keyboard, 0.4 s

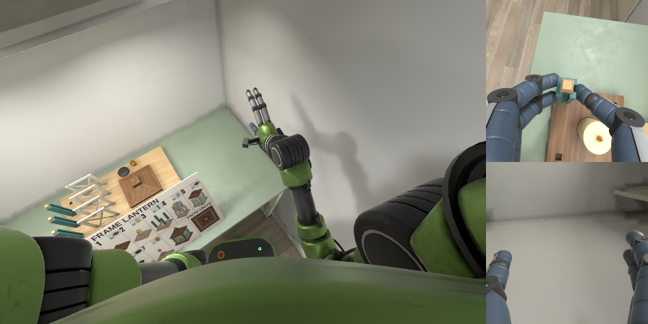R 32 532 445, -38 7 92, -3 -100 7, 126, tips 0 -75 146, 12 74 147, -12 74 147. L -632 807 -128, -50 77 -41, -61 2 79, 14, tips 0 15 145, 12 -16 146, -12 -17 146. Base. Head -8 64. Camera 977, 0 90 44, 100 0 0

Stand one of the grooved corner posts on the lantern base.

L> f11 x14
